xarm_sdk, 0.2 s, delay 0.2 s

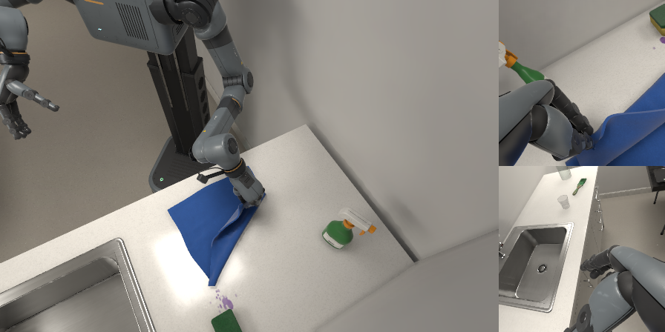R 477 -65 1264, 33 69 -65, 61 -68 -41, 96, tips 17 -13 122, 29 106 124, 6 107 125, -18 107 121. L 437 477 1008, 0 -2 -100, -37 -93 2, 0, tips 16 -36 124, 24 -50 125, 6 -51 126, -13 -47 121. Camera 781 560 1890, -47 -11 -88, -28 96 3
right.set_servo_cartesian([476.8, -65.1, 1263.7, -147.7, -39.9, 19.8])
right.set_gripper_position(850)
right.move_thumb(16.8, -12.7, 121.9)
right.move_index(29.1, 105.9, 123.5)
right.move_middle(5.6, 107.0, 124.6)
right.move_ring(-18.0, 106.8, 121.1)
left.set_servo_cartesian([437.1, 476.6, 1008.3, 178.7, -0.3, -21.7])
left.set_gripper_position(0)
left.move_thumb(16.0, -36.2, 124.1)
left.move_index(23.7, -49.8, 124.7)
left.move_middle(5.6, -51.0, 125.6)
left.move_ring(-12.6, -47.1, 121.3)

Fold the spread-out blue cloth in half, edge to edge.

right.set_servo_cartesian([476.3, -65.8, 1263.8, -147.7, -40.0, 19.8])
left.set_servo_cartesian([460.0, 558.3, 1009.1, 177.0, -0.1, -18.1])
left.move_thumb(22.6, -75.2, 103.7)
left.move_index(21.8, -27.1, 113.0)
left.move_middle(5.6, -38.0, 118.0)
left.move_ring(-12.1, -47.1, 121.3)
